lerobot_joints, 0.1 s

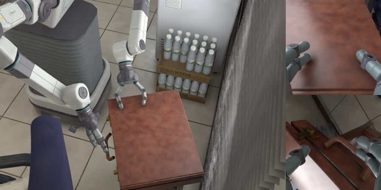R joints 19 119 -50 124 15 -34 -57, 530 -615 682, 49 -39 -78, -64 45 -63, 80, tips 0 -49 145, 12 48 147, -12 48 147. L joints 98 -16 -95 61 -131 31 -61, 591 -399 709, 41 -72 -56, -90 -43 -9, 79, tips 0 48 146, 12 -48 147, -12 -48 147. Torso joints 77. Camera 860 -1111 1784, -18 57 -80, 95 30 0
{"right_j1.pos": 19.1, "right_j2.pos": 119.3, "right_j3.pos": -49.5, "right_j4.pos": 124.5, "right_j5.pos": 15.2, "right_j6.pos": -34.0, "right_j7.pos": -56.7, "right_grip.pos": 63, "right_thumb_x.pos": 0.0, "right_thumb_y.pos": -49.1, "right_thumb_z.pos": 145.3, "right_index_x.pos": 11.5, "right_index_y.pos": 47.7, "right_index_z.pos": 146.8, "right_middle_x.pos": -11.5, "right_middle_y.pos": 47.7, "right_middle_z.pos": 146.8, "left_j1.pos": 97.7, "left_j2.pos": -16.0, "left_j3.pos": -94.6, "left_j4.pos": 60.5, "left_j5.pos": -130.7, "left_j6.pos": 30.9, "left_j7.pos": -61.4, "left_grip.pos": 63, "left_thumb_x.pos": 0.0, "left_thumb_y.pos": 48.5, "left_thumb_z.pos": 145.7, "left_index_x.pos": 11.5, "left_index_y.pos": -47.6, "left_index_z.pos": 147.0, "left_middle_x.pos": -11.5, "left_middle_y.pos": -47.7, "left_middle_z.pos": 146.6, "t1.pos": 76.8}

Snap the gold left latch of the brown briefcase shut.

{"right_j1.pos": 24.8, "right_j2.pos": 121.8, "right_j3.pos": -54.2, "right_j4.pos": 128.0, "right_j5.pos": 17.2, "right_j6.pos": -27.6, "right_j7.pos": -52.3, "right_grip.pos": 63, "right_thumb_x.pos": 0.0, "right_thumb_y.pos": -49.0, "right_thumb_z.pos": 146.1, "right_index_x.pos": 11.5, "right_index_y.pos": 47.6, "right_index_z.pos": 146.8, "right_middle_x.pos": -11.5, "right_middle_y.pos": 47.6, "right_middle_z.pos": 146.8, "left_j1.pos": 97.5, "left_j2.pos": -16.5, "left_j3.pos": -95.1, "left_j4.pos": 59.8, "left_j5.pos": -131.1, "left_j6.pos": 31.3, "left_j7.pos": -61.4, "left_grip.pos": 66, "left_thumb_x.pos": 0.0, "left_thumb_y.pos": 53.5, "left_thumb_z.pos": 145.6, "left_index_x.pos": 11.5, "left_index_y.pos": -48.5, "left_index_z.pos": 146.9, "left_middle_x.pos": -11.5, "left_middle_y.pos": -48.5, "left_middle_z.pos": 146.7, "t1.pos": 76.1}
